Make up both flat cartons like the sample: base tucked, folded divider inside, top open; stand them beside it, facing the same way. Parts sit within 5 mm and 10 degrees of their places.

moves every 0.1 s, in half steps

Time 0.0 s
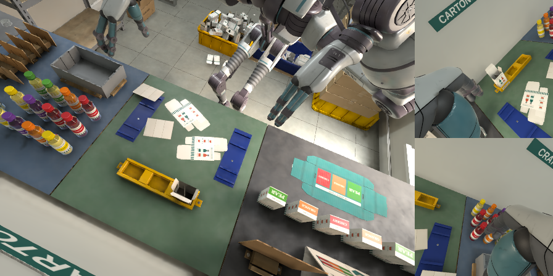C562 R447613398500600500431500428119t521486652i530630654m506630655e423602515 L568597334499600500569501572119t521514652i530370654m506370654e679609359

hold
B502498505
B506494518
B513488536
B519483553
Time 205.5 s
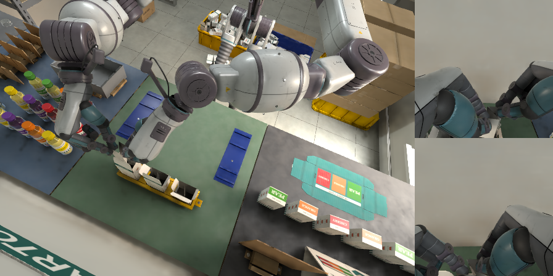C562 R449623305550582471441508420000t522547653i526563655m509556579e433618450 L462622306443581515517494598000t522449652i525433654m509444579e610583355

R496518498 L496518498
R494534497 L494534497
R494546497 L494546497
R497544497 L494542497e494516503
R499536499 L497536500
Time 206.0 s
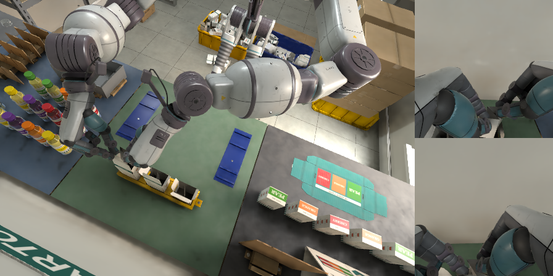C562 R448631304550582471441508420000t522547653i526563655m509556579e434621451 L461630306443581515517494598000t522449652i525433654m509444579e609587355

R500524500 L500524500
R500514500 L501514501
R500506500t502508497i500494498 Lt502495499i501506498
R497500500t501503499i500498499 L503500500t500498499i500502499
R496500501t500499500i500501500 Lt500501500i500499500
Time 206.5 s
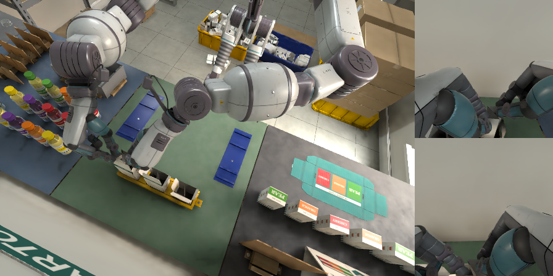C562 R447634304550582471441508420000t521547653i525563655m509556579e434623452 L461634306443581515517494598000t522450653i525433654m509444579e609588356

R494500500 L506500500
R494500500i500502501 L506500500t501501500i500499500
R494500500t501500500i500503501 L506500500i500499500
R494500500t501498500i500506502 L506500500t501503500i500497500
Rt501494500i499511501m500499504 Lt500508500i499493500m500501503
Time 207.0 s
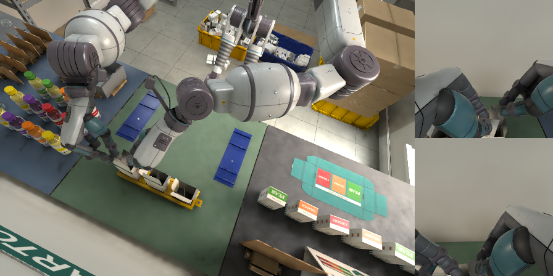C562 R446634304550582471441508420000t521544654i526564655m509556579e434623452 L462634306443581515517494598000t522452653i525431654m509444579e610589356

R497496500t500500499i498507500m500499506 L504498499t500503500i500498500m500501506
R490482507t500499499i499505499m500500507 L510482496t499505500i499496500m500501505
R481466512500496503500t500497500i499505500m500500507 L524466494500502500500t500506500i499494500m500500509
R480458514495484510500t500495500i499505500m500500507 L548448493500506500500t500510500i499490500e550470494
R488460511491470520500t500497500m500499506 L572444498497512500500t500512500i499488500m500499505e572466495
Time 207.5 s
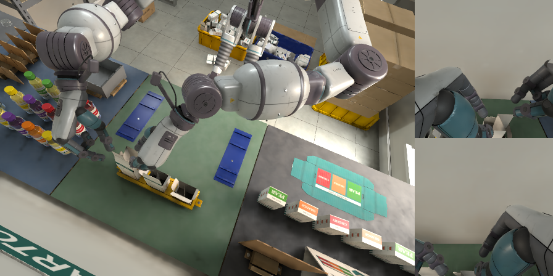C562 R443630305550582472442507419003t522540653i525573655m509555588e432620452 L466629305443581515518494598005t522460653i524424654m509446587e615586355

R500472506488460528500 L593450503496520501500t500512500i499488500m500500503e600472502
R510482502486454532500t500502500 L606460510494528500500t500512500i498489500m500500502e612480508
R513492499486450532500t500502500 L603470510494528500500m500500502e604484512
R514492498486450532500m500500501 L583476510496524501500i499496500m500500502
R514492498486450532500 L547486506499516501500
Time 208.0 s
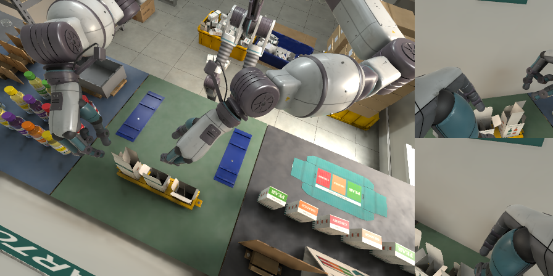C562 R444625307537591479478486403005t522540653i524576655m509554592e430615452 L490618307447582521536500593029t522476653i522408654m509445592e640580357

R513496499486452532500 L517496503
R513498499488452531500
R516496499488450531500
R518496499486450532500
R518496499486450532500
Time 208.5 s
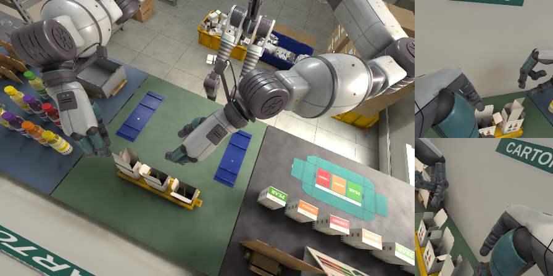C562 R447624307517596479532475409004t522540653i524576655m509554593e431612448 L493617308447582523541500591030t522477653i522407654m509446593e643580358

R516498499486452532500
R516498499486452532500
R517500501486450532500
R517498501486450532500e506478480
R514496500486452532500e503476480
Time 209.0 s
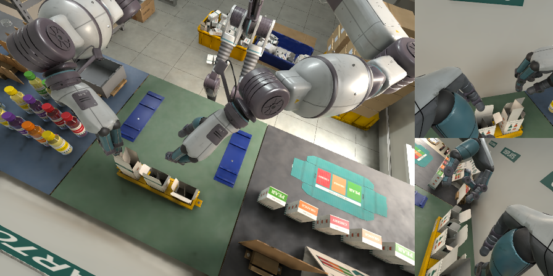C562 R451623306502596471570478432004t522540653i524576655m509554593e433608443 L494617308447582523541500591030t522477653i522407654m509446593e643580358

R516496502486452532500
R516500502488452531500
R514498500489454529500
R511500500491462525500
R508500500494470520500
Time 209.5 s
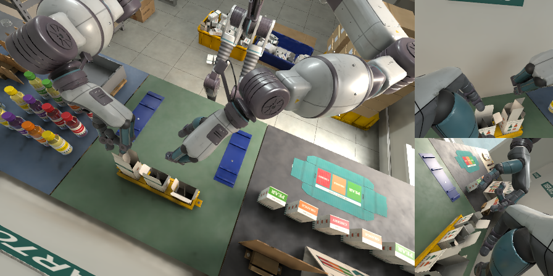C562 R454622306490590457596497472004t522540653i524576655m509554593e435604439 L494617308447582523541500591030t522477653i522407654m509446593e643580358

R504498502497484511500
R500498500498494504500
R499502501
hold
R501504501t500501500i500499500
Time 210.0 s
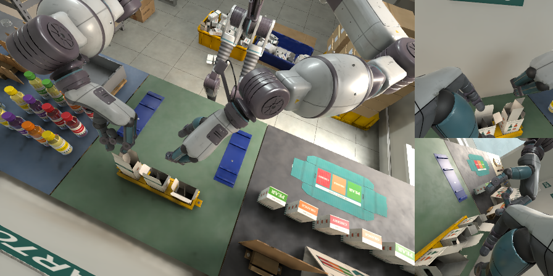C562 R455622306489588454598501480004t522540653i524576655m509554593e436603438 L494617308447582523541500591030t522477653i522407654m509446593e643580358

R505520506496500501500
R510540513491500503500
R507548513
R504546510496500501500
R503536503
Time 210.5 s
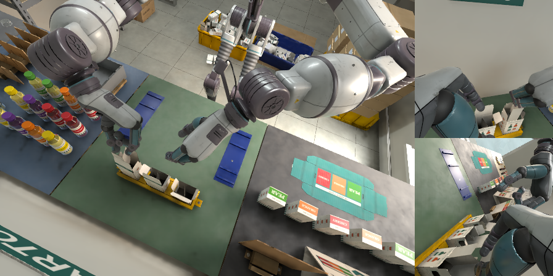C562 R456631308488586451598502479003t522541653i524575655m509554593e434610443 L493617308447582523541500591030t522477653i522407654m509446593e643580358

R503530500
R501514499
hold
hold
Rt499501500i500498500
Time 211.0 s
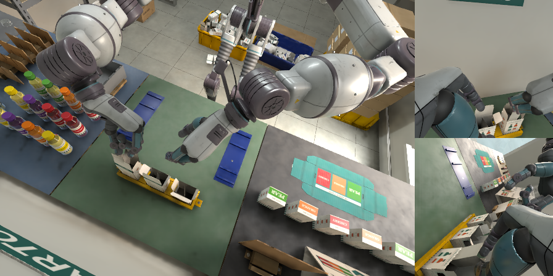C562 R456635308488586450598502480003t522541653i524575655m509554593e435612444 L494617308447582523541500591030t522477653i522407654m509446593e643580358

Rt500504500i501495500
Ri501494500
Rt500505500i501494500
Rt500504500i501494500
Rt500504500
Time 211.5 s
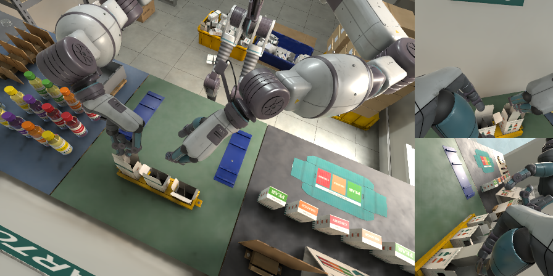C562 R456635308488586450598502480000t522547653i525567656m509554593e435612444 L494617308447582523541500591030t522477653i522407654m509446593e643580358

Rt500504500
Rt500500499
Rt500505498i501492498m500500498
Rt501511496i502486495m500499496
R499504499t501515495i502484494
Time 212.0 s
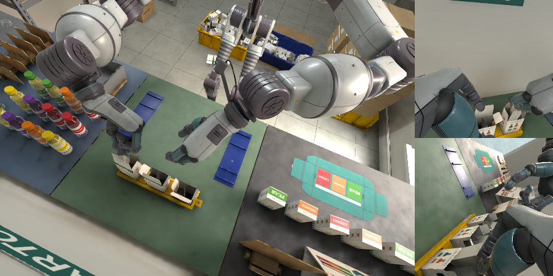C562 R456635308488586450598502480000t522548653i525564655m509554591e435612444 L494617308447582523541500591030t522477653i522407654m509446593e643580358

R497518494503498497500m500500496e503494492
R496536487509496495500t502515495m500500496
R495548483517494492500m500500496
R495558483524494491500m500500496
R493560487524492491500
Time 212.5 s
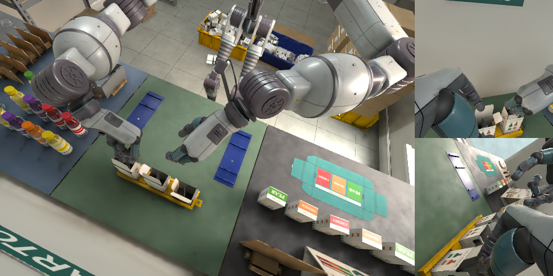C562 R456644306494591460599499483000t521549652i525564655m509554585e440610437 L494617308447582523541500591030t522477653i522407654m509446593e643580358

R496558493517488492500m500500496
R497546500503486497500
R498532504491490503500m500500496
R501518504493494504500
R500512503497498503500t502510497i502489496m500501499 L499500501
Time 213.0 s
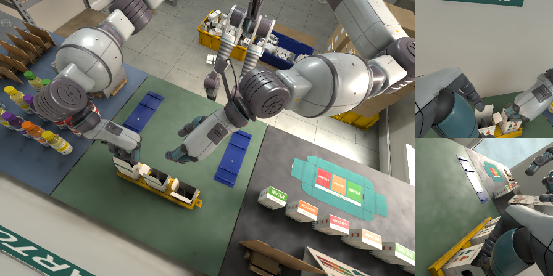C562 R456653306500593462600497493000t521549652i525564655m509554580e445610432 L494616308447582523541500591030t522477653i522407654m509446593e643580358

Rt501503499i501496499m500500501
Rt500499500i500501500m500500502
hold
Rt500499500i500501500
Rt500499500i500502500
